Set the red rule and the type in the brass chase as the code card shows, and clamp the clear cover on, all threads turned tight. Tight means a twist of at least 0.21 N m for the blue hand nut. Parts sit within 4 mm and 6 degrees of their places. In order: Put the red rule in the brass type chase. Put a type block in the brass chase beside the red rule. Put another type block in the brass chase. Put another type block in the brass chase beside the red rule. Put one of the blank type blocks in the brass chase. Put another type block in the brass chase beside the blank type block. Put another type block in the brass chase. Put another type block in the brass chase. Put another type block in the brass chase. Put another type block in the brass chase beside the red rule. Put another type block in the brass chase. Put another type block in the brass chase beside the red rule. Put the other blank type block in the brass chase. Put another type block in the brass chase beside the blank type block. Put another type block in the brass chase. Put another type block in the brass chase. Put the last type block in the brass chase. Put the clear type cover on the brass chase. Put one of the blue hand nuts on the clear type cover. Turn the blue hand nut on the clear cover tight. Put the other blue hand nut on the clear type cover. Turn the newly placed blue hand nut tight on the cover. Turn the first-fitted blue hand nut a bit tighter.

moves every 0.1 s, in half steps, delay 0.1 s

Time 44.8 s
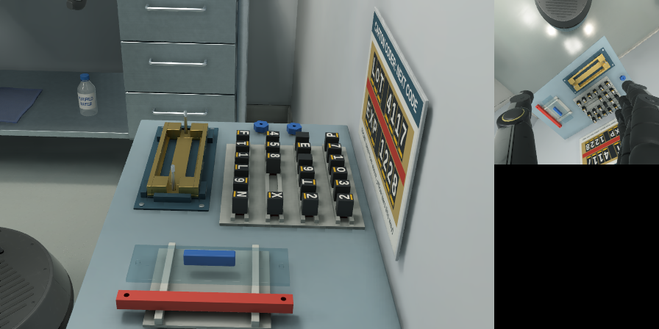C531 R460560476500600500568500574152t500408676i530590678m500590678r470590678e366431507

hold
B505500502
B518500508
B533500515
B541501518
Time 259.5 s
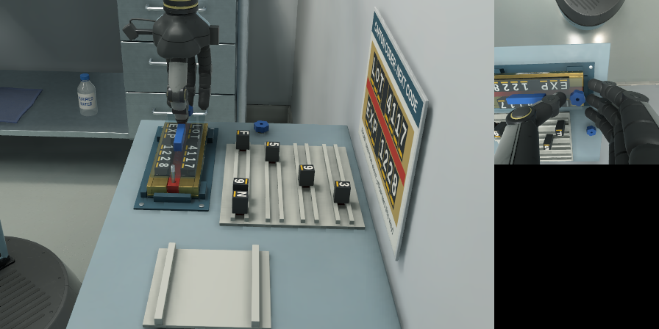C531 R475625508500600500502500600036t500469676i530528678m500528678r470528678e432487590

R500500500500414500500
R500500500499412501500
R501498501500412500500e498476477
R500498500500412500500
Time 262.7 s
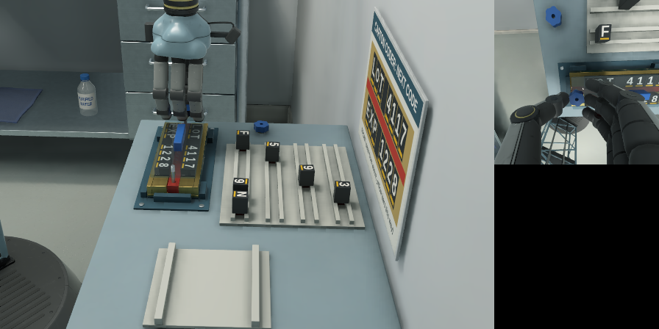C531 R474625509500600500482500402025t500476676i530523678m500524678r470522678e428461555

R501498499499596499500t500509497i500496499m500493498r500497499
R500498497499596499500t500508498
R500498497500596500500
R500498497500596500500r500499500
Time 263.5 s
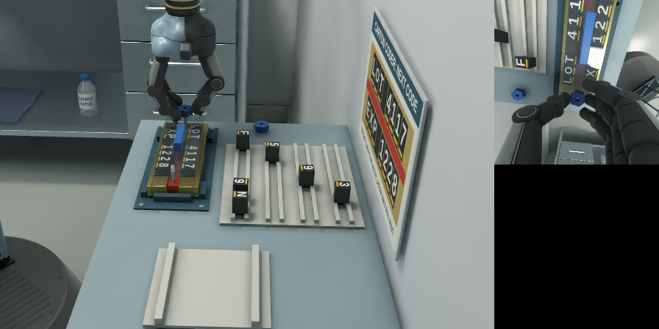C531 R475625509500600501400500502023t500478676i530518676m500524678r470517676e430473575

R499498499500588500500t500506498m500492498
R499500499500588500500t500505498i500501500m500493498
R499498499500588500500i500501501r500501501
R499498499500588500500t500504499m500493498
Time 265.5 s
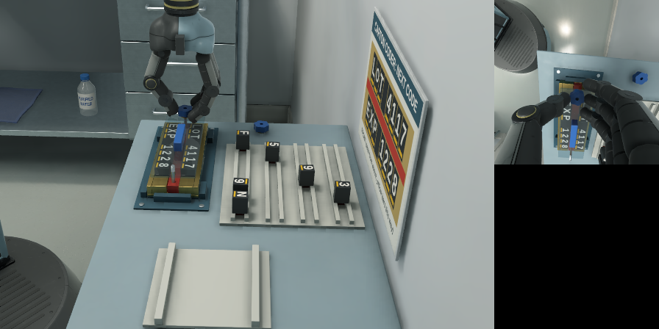C531 R474625508499600500600501495024t500477676i530520677m500524678r470518677e432499600

R500500500500566500500t500505499i500499500m500494499r500499500
R500500500499548499500t500507498i500498500m500493498r500498500
R499500499499526499500t500508497m500493498r500497499
hold
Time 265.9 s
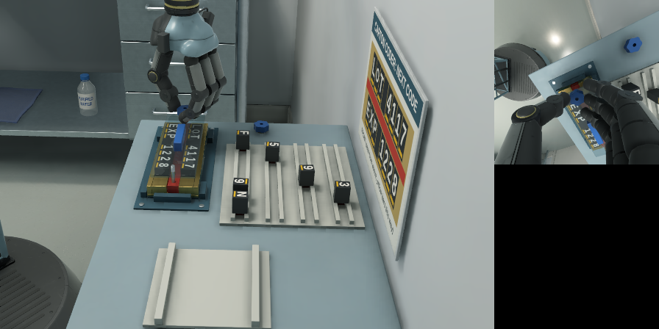C531 R474625508500600500586500449023t500477676i530519677m500523679r470519677e432503602

R500500500t500505498m500494498r500500499
R500498500t500504499i500501500m500495499r500501501
Rt500502500m500497499r500501501
Rt500501500i500501500m500499500
R500496500t500500499m500500499r500499499
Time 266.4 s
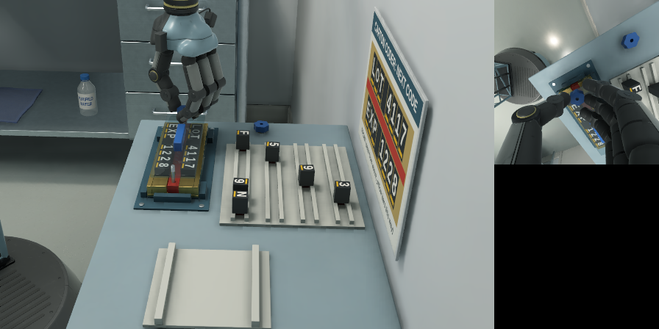C531 R474625508500600499584500446023t500477676i530519677m500523679r470518677e432503602

R500494500t500500499m500501500r500500499
R500488500501498499500t500499500i500501500
R504472499500488500500t500499500i500502500m500501500r500502500
R511460500501472501500t500496500i500504500m500503500r500505500
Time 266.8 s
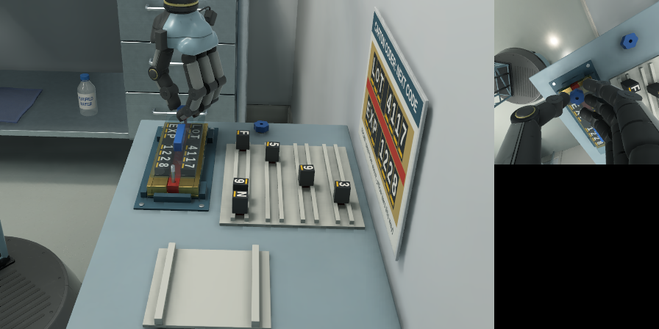C531 R474623509500600500584500446025t500476676i530519677m500525679r470518676e431502602

R524468508501442501500t500494500i500508500m500505500r500509501
R534486509500416500500e499482490
R539496509500404500500t500496500m500502499r500506501e503490489
R539500509499404501500i500503501r500504501
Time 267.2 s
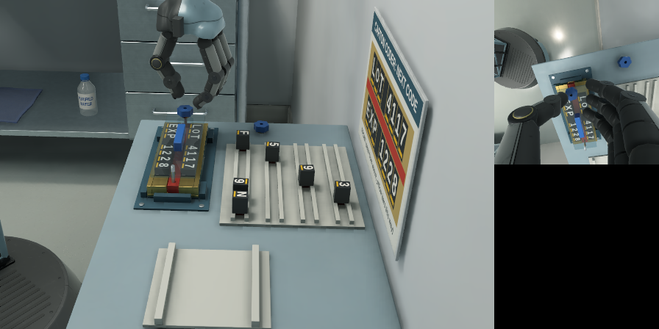C531 R479617510500600500598500482034t500471676i530526677m500528679r470525677e430496600

R541500508500404500500
R539500509500404500500
R539498509500404500500
R538500511500406500500
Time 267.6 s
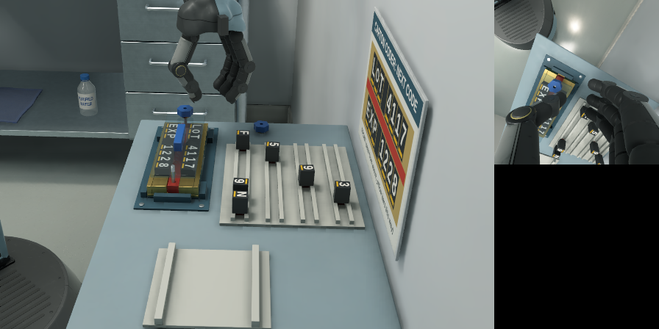C531 R487617511500600500586500550036t500469676i530529678m500529678r470528678e431493596

R539500509500406500500
R539500509500402500500
R539500509500400500500
R541498511500400500500
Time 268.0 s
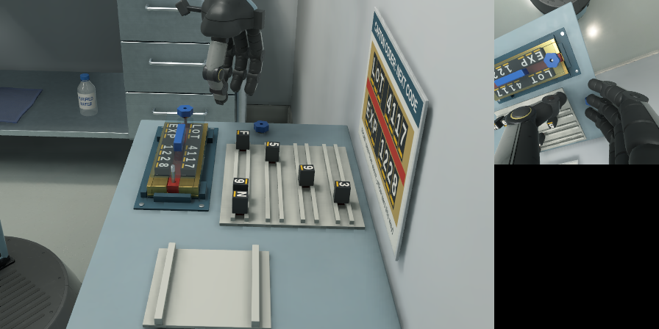C531 R496618514500600499533501594036t500469676i530529678m500529678r470528678e433490591

R542498509500402500500e511488471
R541502511500402500500e511492471
R539508509500402500500e512492466
R535524508501414499500e516502468
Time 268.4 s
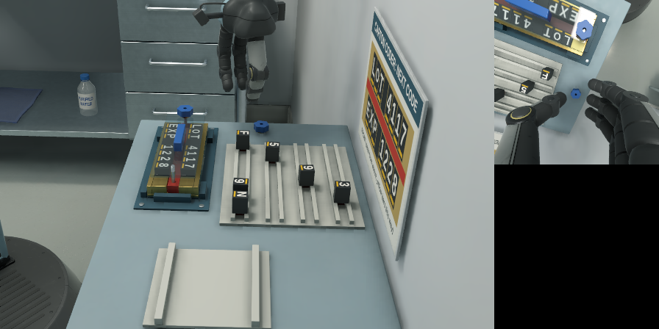C531 R505618516500600499462500593036t500469676i530529678m500529678r470528678e435487585

R524552505501442499500e525522474
R511570503500470500500
R504562502500488500500
R499538501
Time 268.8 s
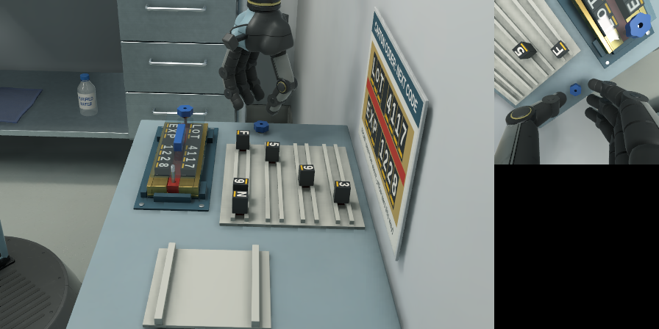C531 R510627517500600500425500566036t500469676i530529678m500529678r470528678e439491579

R499516499
hold
hold
hold
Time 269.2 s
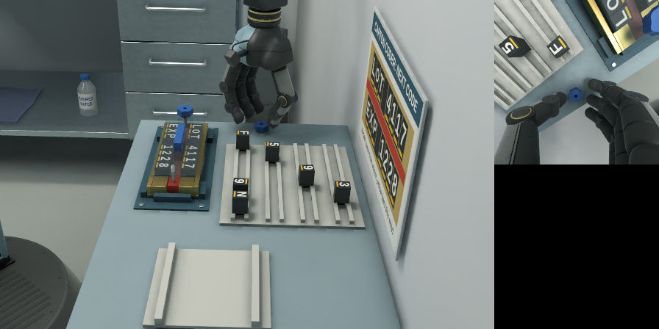C531 R510632517500600500424500565036t500469676i530529678m500529678r470528678e441494579

R503510500500502500500
R506522500500504500500
R506526500
R503520500
R499512501
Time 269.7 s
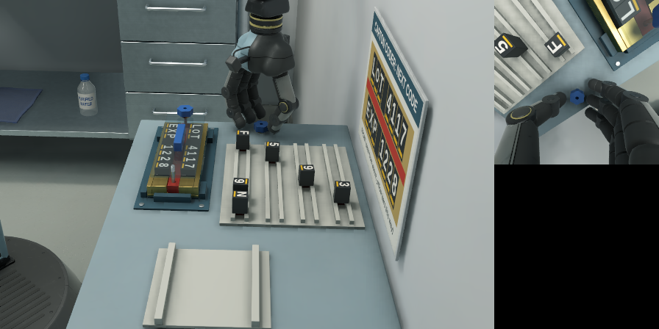C531 R511636517500600500426500567036t500469676i530529678m500529678r470528678e442497578

hold
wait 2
Rt500503500i500496500m500497500r500497500
R500502500t500505500i500494500m500494500r500495500
Rm500496500
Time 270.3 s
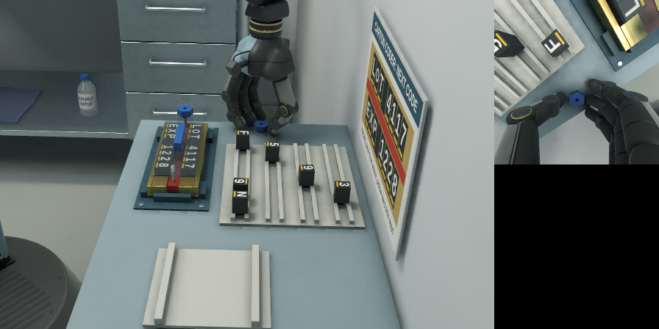C531 R511637517500600500426500567034t500470676i530527678m500528678r470527678e443497578

Rt500505500i500494500m500496500r500495500
R499500499t500505500m500496500r500495500
R499496499t500505500
R500476500t500501500m500501500r500499500
